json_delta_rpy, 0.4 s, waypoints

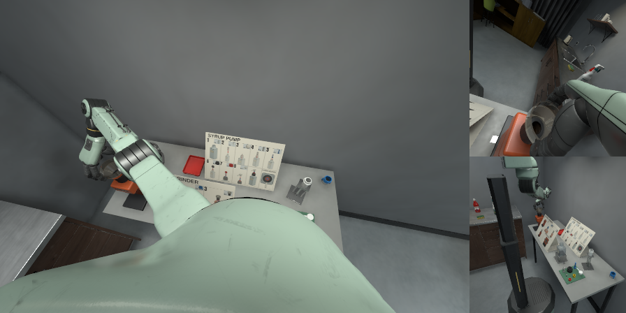R 349 621 301, 0 0 -100, -96 29 0, 87, tips 21 3 149, 32 109 150, 9 110 150, -14 51 67. Base. Head 12 57. Camera 98 13 961, 53 11 -84, 20 -98 0

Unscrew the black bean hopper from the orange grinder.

{"arm": {"position": {"x": -0.5, "y": 1.8, "z": 0.1}, "rotation": {"roll": -0.1, "pitch": 0.3, "yaw": -6.8}, "grip": 0.81, "thumb": {"thumb_x": -0.8, "thumb_y": -4.4, "thumb_z": -0.1}, "index": {"index_x": 0.0, "index_y": 4.6, "index_z": 0.0}, "middle": {"middle_x": 0.0, "middle_y": 4.4, "middle_z": -0.4}, "ring": {"ring_x": 0.0, "ring_y": -0.5, "ring_z": 1.0}}, "base": {"forward": 0.1, "left": 0.0, "turn_left": 0.0}, "head": {"pan": 0.0, "tilt": -0.1}}
